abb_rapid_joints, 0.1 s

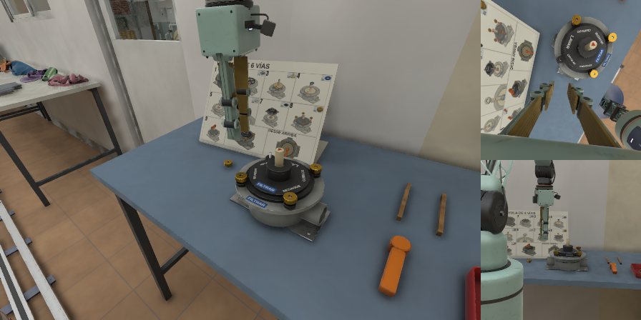R joints 13 32 118 -2 31 63, 668 -155 171, -1 -2 -100, -97 -26 1, 39. Torso joints 157. Base. Camera 276 -490 406, 64 55 -54, 62 -78 -6
MoveAbsJ [13.2,31.9,117.7,-1.9,30.7,63.5], vmax, fine, tool0;
g_MoveTo 39.0;
Set_torso [156.6];
Set_base [0.0,0.0,0.0];

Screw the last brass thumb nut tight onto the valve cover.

MoveAbsJ [9.5,33.6,116.9,0.0,29.5,51.1], vmax, fine, tool0;
Set_base [0.0,0.1,0.0];
